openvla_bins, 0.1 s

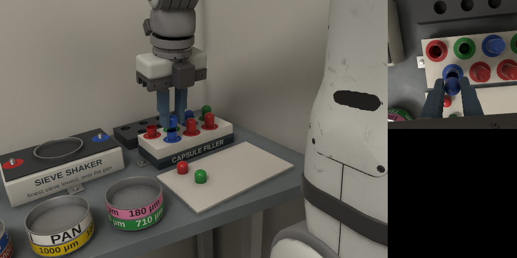R -40 -20 584, -4 85 52, 83 -27 50, 21. Camera 305, -5 -91 -41

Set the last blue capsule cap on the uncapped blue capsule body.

128 128 129 128 128 128 40
